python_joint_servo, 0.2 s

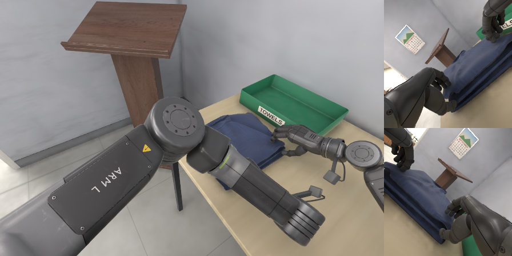R joints 30 41 -21 89 90 -48 -53, 565 -221 60, 37 33 -87, 51 71 49, 40, tips 15 19 124, 21 74 125, 4 74 125, -13 75 122, -27 77 109. L joints 91 -22 -121 84 52 -115 139, 430 -70 58, 37 35 -86, -75 -44 -50, 40, tips 15 -20 124, 21 -74 125, 4 -74 125, -13 -75 121, -28 -77 110. Torso joints 273. Base. Head 9 41. Camera 103 10 566, 70 11 -70, 15 -99 -1
right.servo_j([0.527, 0.714, -0.369, 1.548, 1.563, -0.833, -0.925])
right.gripper.move(0.040)
right.move_thumb(0.015, 0.019, 0.124)
right.move_index(0.021, 0.074, 0.125)
right.move_middle(0.004, 0.074, 0.125)
right.move_ring(-0.013, 0.075, 0.122)
right.move_little(-0.027, 0.077, 0.109)
left.servo_j([1.591, -0.376, -2.115, 1.474, 0.915, -2.016, 2.419])
left.gripper.move(0.040)
left.move_thumb(0.015, -0.020, 0.124)
left.move_index(0.021, -0.074, 0.125)
left.move_middle(0.004, -0.074, 0.125)
left.move_ring(-0.013, -0.075, 0.121)
left.move_little(-0.028, -0.077, 0.110)
torso.move(0.273)
base.move(0.000, 0.000, 0.000)
head.move(0.151, 0.720)

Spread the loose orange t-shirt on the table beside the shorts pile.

right.servo_j([0.545, 0.733, -0.375, 1.566, 1.548, -0.851, -0.859])
right.gripper.move(0.043)
right.move_thumb(0.015, 0.017, 0.124)
right.move_index(0.021, 0.076, 0.125)
right.move_middle(0.004, 0.076, 0.125)
right.move_ring(-0.013, 0.077, 0.122)
right.move_little(-0.027, 0.079, 0.109)
left.servo_j([1.623, -0.347, -2.072, 1.540, 0.916, -2.018, 2.431])
left.gripper.move(0.043)
left.move_thumb(0.015, -0.017, 0.124)
left.move_index(0.021, -0.077, 0.125)
left.move_middle(0.004, -0.076, 0.125)
left.move_ring(-0.013, -0.077, 0.121)
left.move_little(-0.028, -0.079, 0.110)
